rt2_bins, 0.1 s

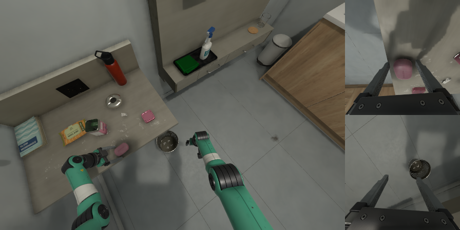R 373 -140 712, 0 0 -100, 0 100 0, 80. L 307 341 781, 28 -32 -91, 76 65 0, 74. Base. Camera 256 1 1560, 36 1 -93, 2 -100 0

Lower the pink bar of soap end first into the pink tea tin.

0 128 128 128 128 128 128 0 128 128 128 128 128 128 129 128 128 128
